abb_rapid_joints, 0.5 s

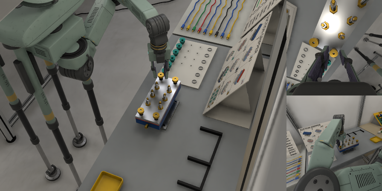R joints -99 112 67 126 59 94 -159, 525 165 970, 0 0 -100, -80 -60 0, 32. Torso joints 604. Base. Camera 1073 -720 2029, -39 53 -75, 85 52 -8
MoveAbsJ [-99.1,111.9,67.1,125.5,59.0,94.4,-159.1], vmax, fine, tool0;
g_MoveTo 32.3;
Set_torso [604.2];
Set_base [0.0,0.0,0.0];

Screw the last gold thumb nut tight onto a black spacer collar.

MoveAbsJ [-99.1,112.0,67.1,125.5,59.0,94.3,-159.2], vmax, fine, tool0;
g_MoveTo 9.4;
Set_base [-0.1,0.2,0.0];
